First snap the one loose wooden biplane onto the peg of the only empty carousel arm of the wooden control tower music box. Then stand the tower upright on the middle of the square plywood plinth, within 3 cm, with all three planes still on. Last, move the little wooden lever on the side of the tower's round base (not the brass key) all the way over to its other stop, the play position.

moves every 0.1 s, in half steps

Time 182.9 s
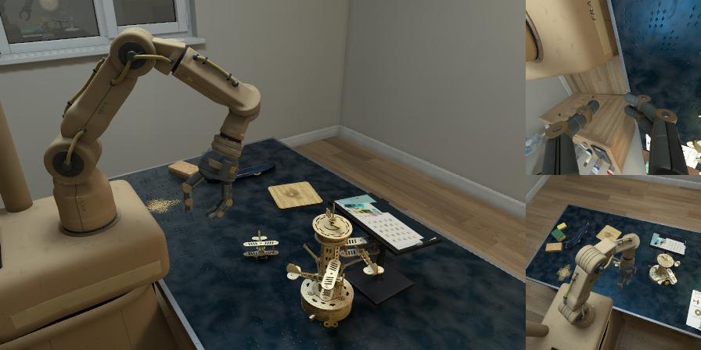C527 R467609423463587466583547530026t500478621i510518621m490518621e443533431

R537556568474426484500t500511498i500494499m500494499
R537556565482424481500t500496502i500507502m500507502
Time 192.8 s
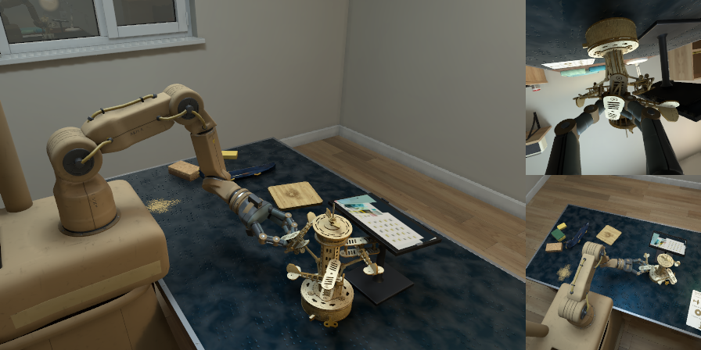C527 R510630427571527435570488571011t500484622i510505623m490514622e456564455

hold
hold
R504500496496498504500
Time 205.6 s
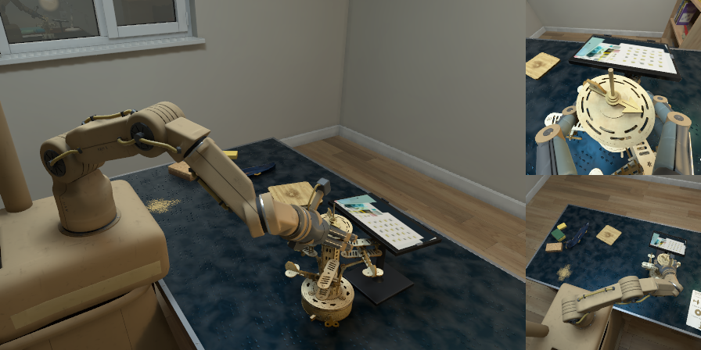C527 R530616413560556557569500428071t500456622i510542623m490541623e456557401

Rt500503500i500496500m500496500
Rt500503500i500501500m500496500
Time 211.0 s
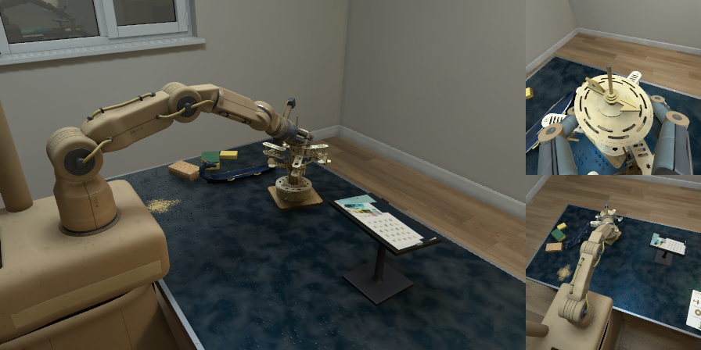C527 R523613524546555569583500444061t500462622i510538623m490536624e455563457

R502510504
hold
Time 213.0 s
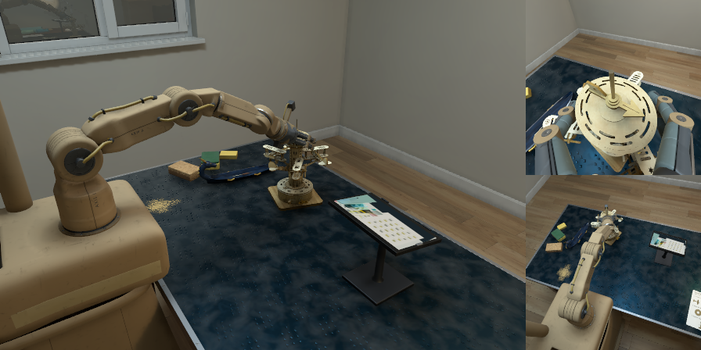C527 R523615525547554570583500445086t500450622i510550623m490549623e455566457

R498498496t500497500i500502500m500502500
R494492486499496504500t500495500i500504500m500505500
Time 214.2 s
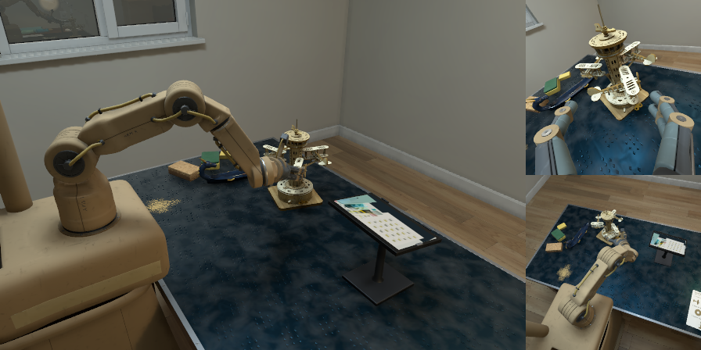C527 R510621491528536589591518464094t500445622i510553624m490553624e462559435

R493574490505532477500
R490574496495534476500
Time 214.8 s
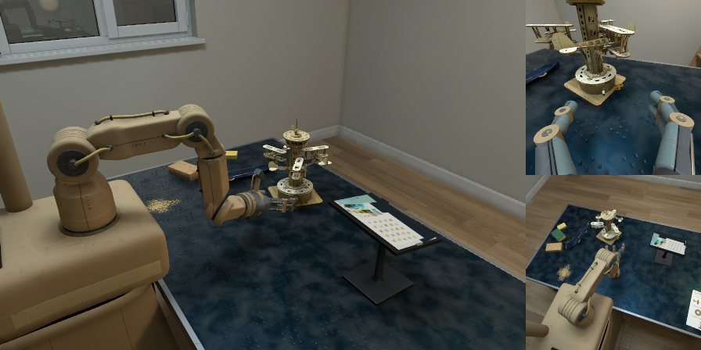C527 R507642489563530572576495435094t500445622i510553624m490553624e462573446

R491524495490512493500
R496512496494506497500
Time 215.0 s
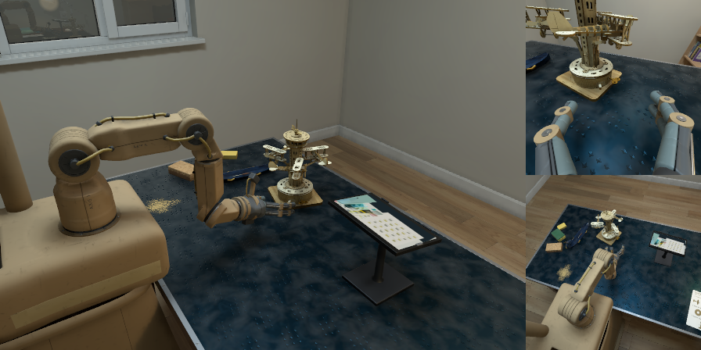C527 R506646488569531566571488431094t500445622i510553624m490553624e461575448

hold
hold
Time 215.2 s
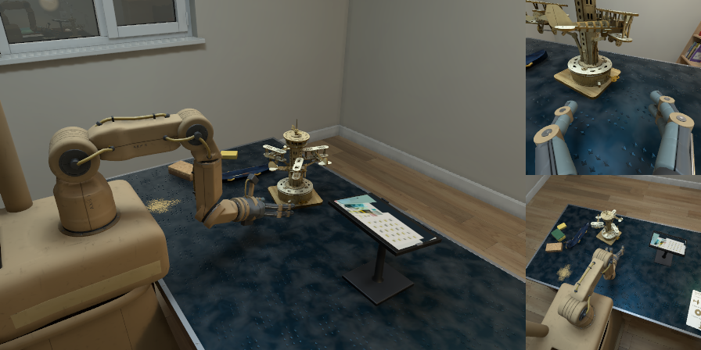C527 R506646488570531564570487430094t500445622i510553624m490553624e461576449

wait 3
R503498497
hold
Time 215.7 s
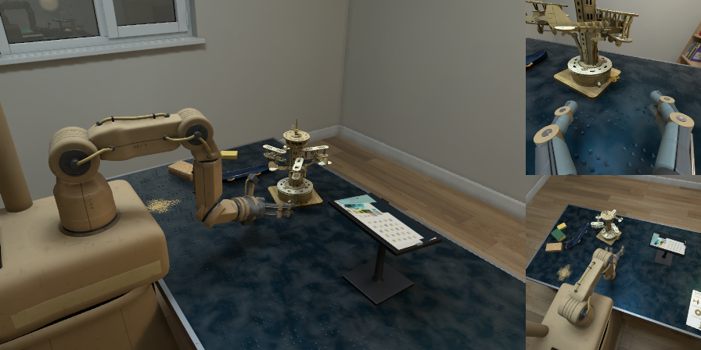C527 R506646488570531565570487430094t500445622i510553624m490553624e461575449

hold
hold
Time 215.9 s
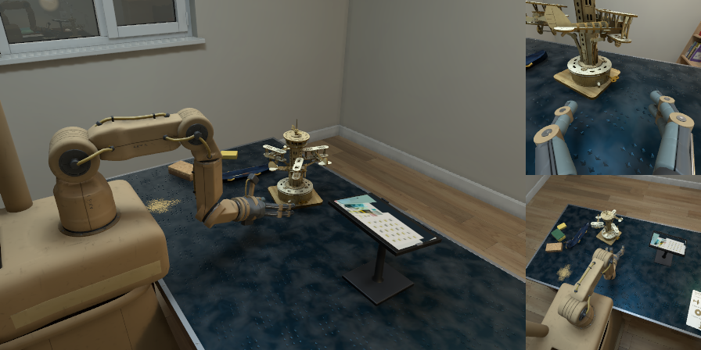C527 R506646488570531565570487430094t500445622i510553624m490553624e461575449

R511506505
R526512513500498500500
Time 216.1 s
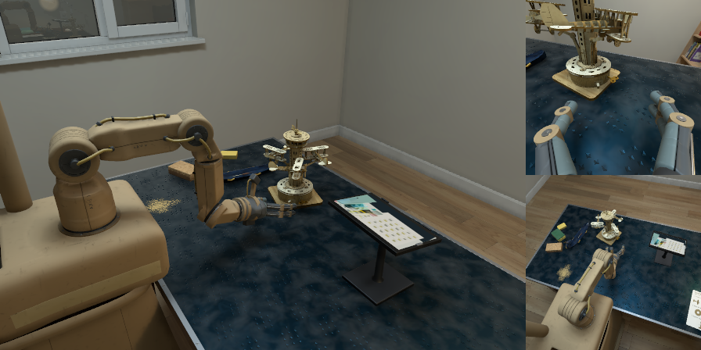C527 R508647489570531565571487430094t500445622i510553624m490553624e461576449

R540518524
R550520531500496500500
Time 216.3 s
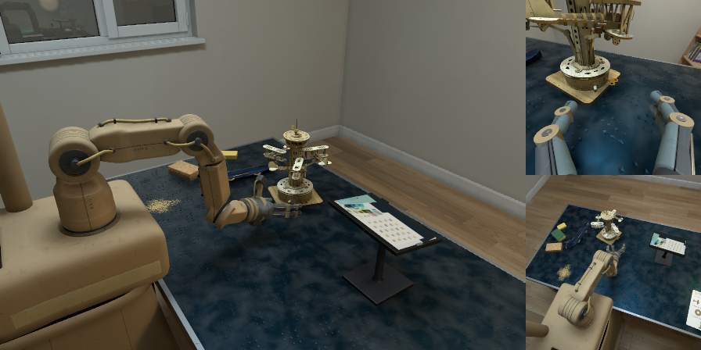C527 R513649492569531566571487431094t500445622i510553624m490553624e461579449

R552520533
R546516530
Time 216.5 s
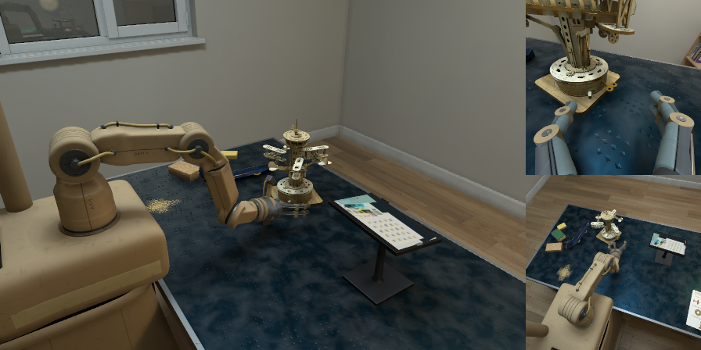C527 R518651496568531566572487432094t500445622i510553624m490553624e461583449

R535510527500498500500
R525506521
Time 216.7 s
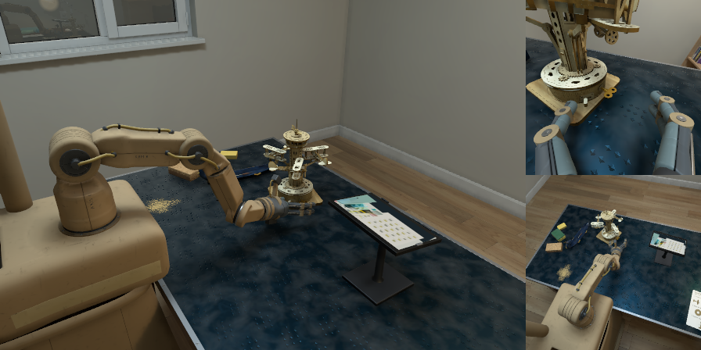C527 R521652499568531567573487433094t500445622i510553624m490553624e460587450

R517506508
R511506497
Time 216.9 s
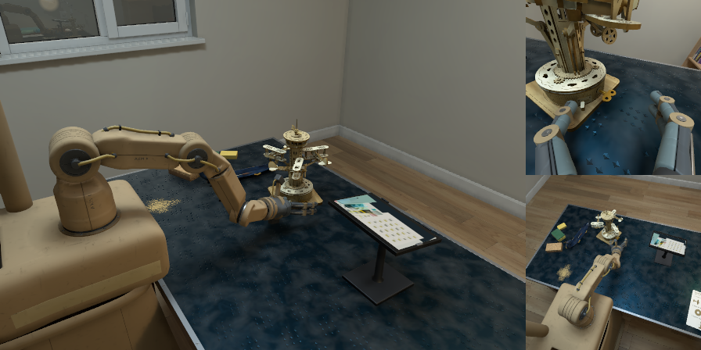C527 R523652499568531567573487433094t500445622i510553624m490553624e460589450

R510506493
R511504494
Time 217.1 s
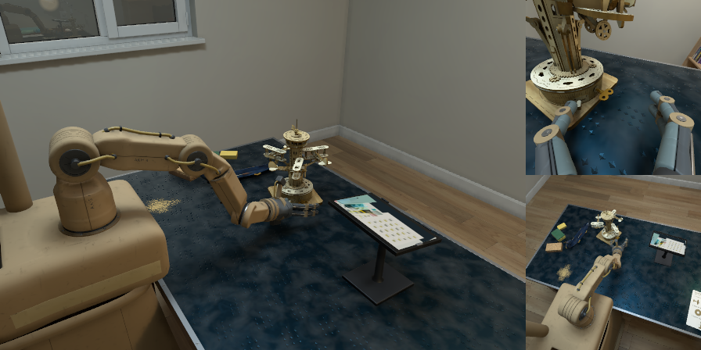C527 R524653499568531567573487433094t500445622i510553624m490553624e460590449

R511504494
R511504494
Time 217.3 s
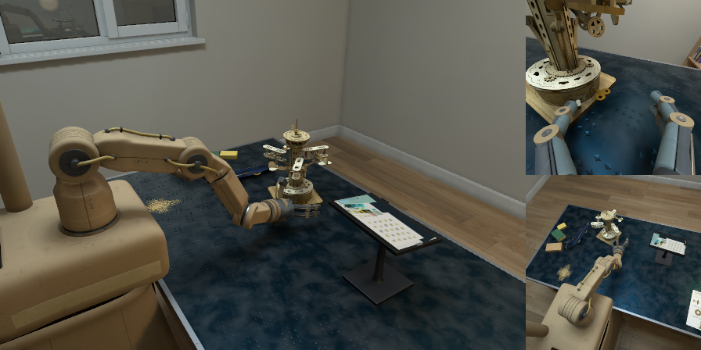C527 R525654498568531567573487433094t500445622i510553624m490553624e460592448

R513502495
R513500495
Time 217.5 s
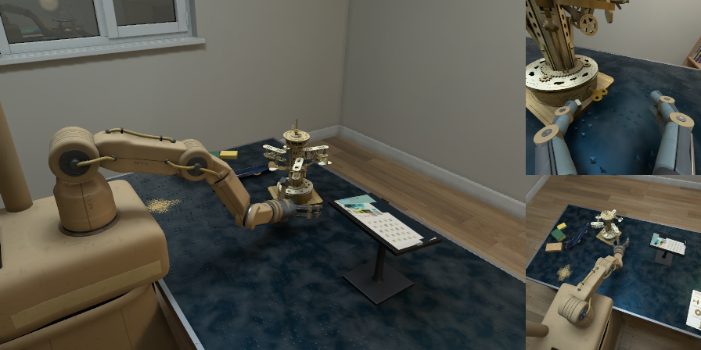C527 R526654498567531567573487433094t500445622i510553624m490553624e460593448

R510500495
R508500497
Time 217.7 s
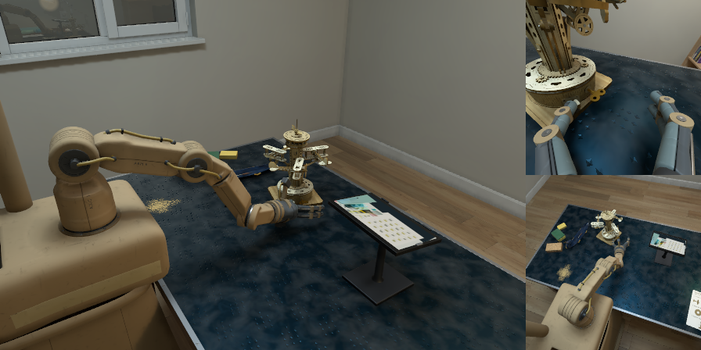C527 R527654497568531567573487433094t500445622i510553624m490553624e460593447

R506500497
hold
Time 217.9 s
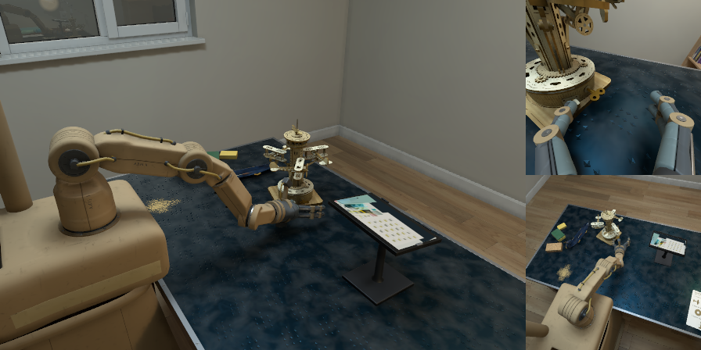C527 R528654497568531567573487433094t500445622i510553624m490553624e460594447

hold
hold
R500494497
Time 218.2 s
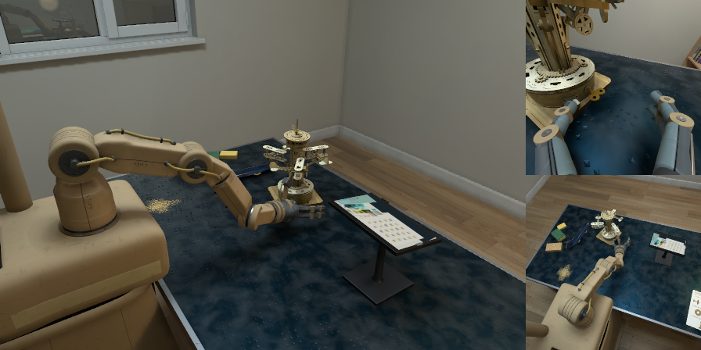C527 R528654497568531567573487433094t500445622i510553624m490553624e460594447

R497490494
R485490486
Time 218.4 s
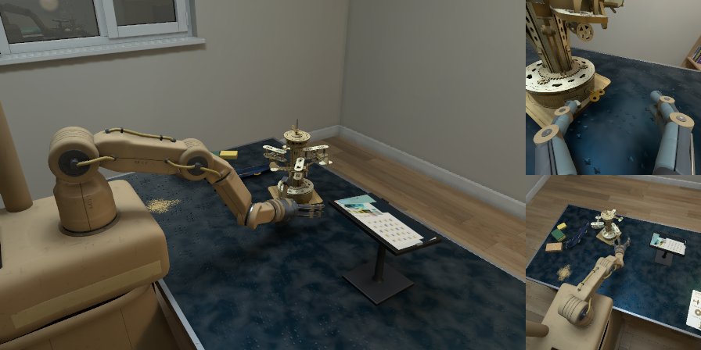C527 R527652496568531567573487433094t500445622i510553624m490553624e460592447

R472492477t500498500i500503500m500503500
R458488466t500492500i500508500m500508500
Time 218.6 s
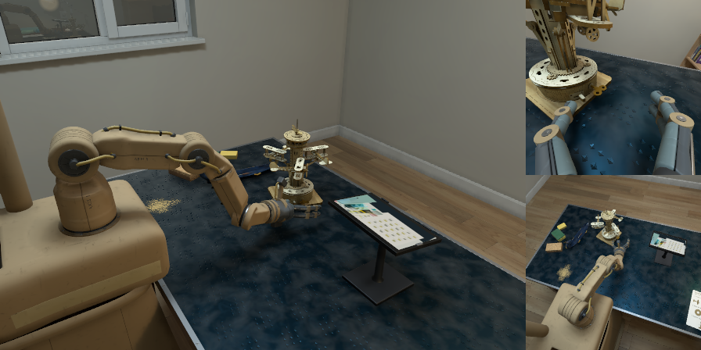C527 R524652494568531567573487433095t500445622i510554623m490554624e461588447

R444482458t500492500i500509500m500509500
R438476455t500494500
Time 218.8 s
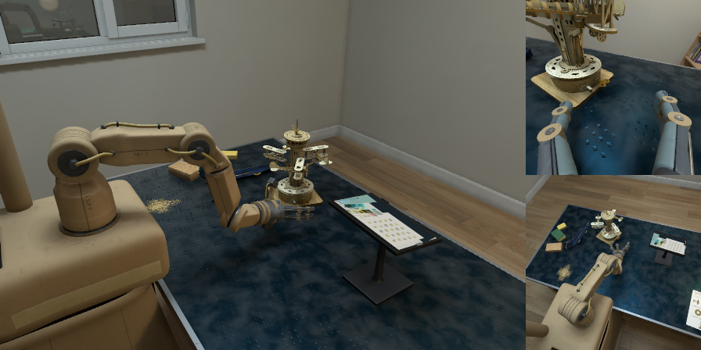C527 R518650490568531567573487433106t500439622i510561623m490561623e463582446

R439474459501500501500
R450476469
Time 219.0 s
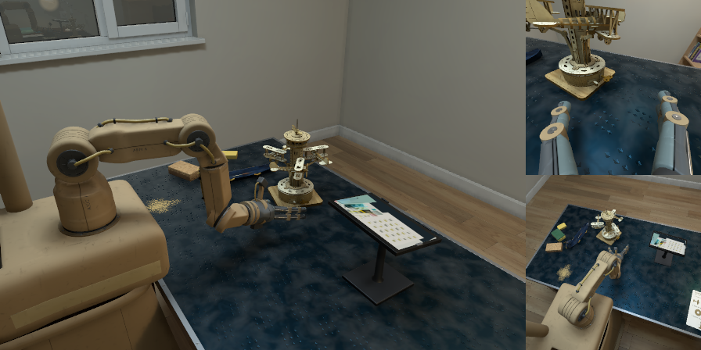C527 R511647485568531567572487432106t500437622i510563623m490563623e463577444

R458480477
R471486484
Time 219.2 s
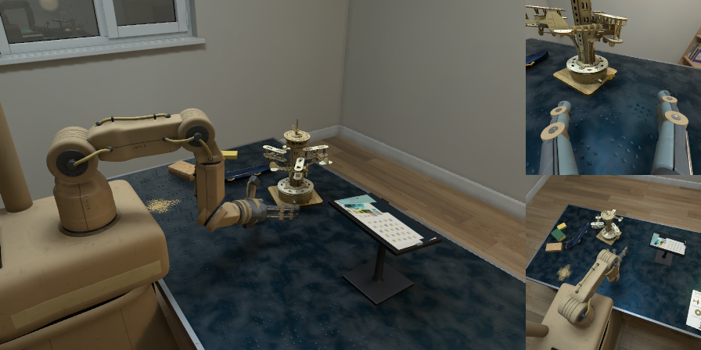C527 R506644482568531567572487432106t500436622i510563623m490563623e463574443

R483492489500500500500
R491496495
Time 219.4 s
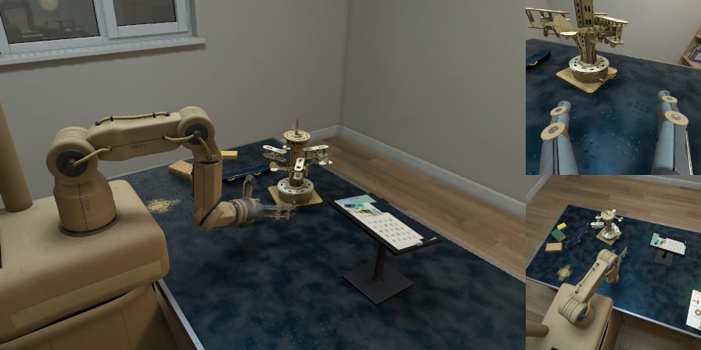C527 R504643481568531566572487432106t500436622i510563623m490563623e463573443

hold
hold
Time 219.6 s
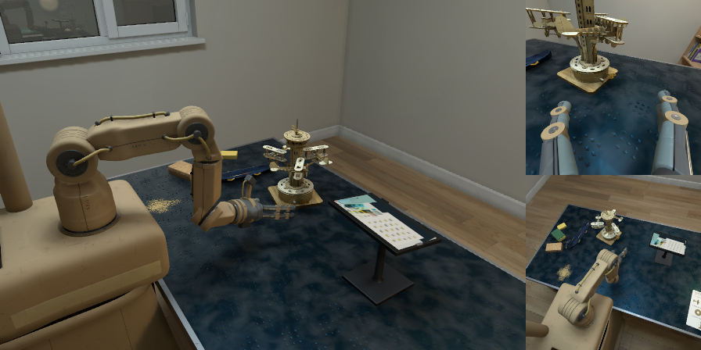C527 R504643481568531567572487432106t500436622i510563623m490563623e463573443

hold
hold
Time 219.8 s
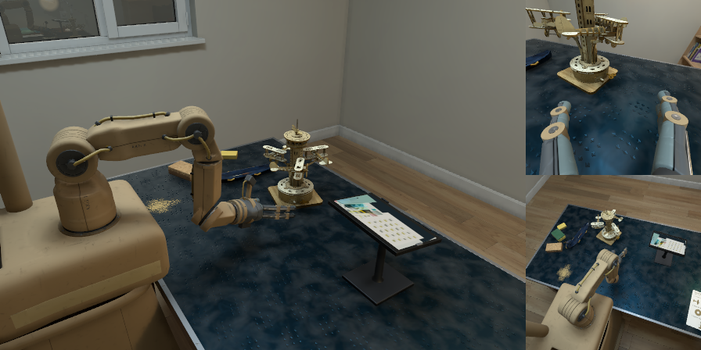C527 R504643481568531567572487432106t500436622i510563623m490563623e463573443

hold
hold
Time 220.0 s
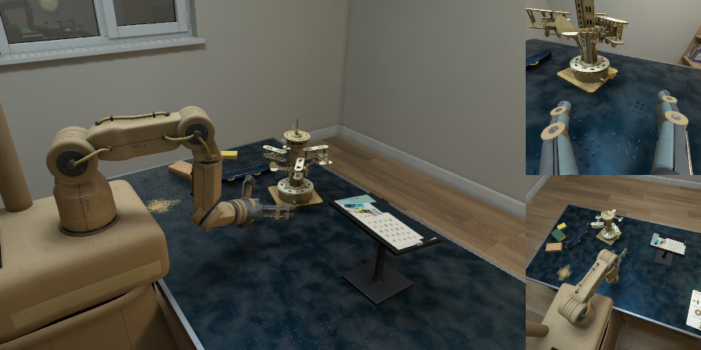C527 R504643481568531567572487432106t500436622i510563623m490563623e463573443

hold
hold
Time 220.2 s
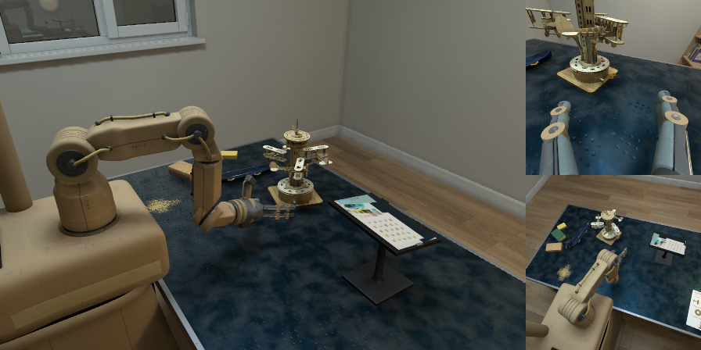C527 R504643481568531567572487432106t500436622i510563623m490563623e463573443

done
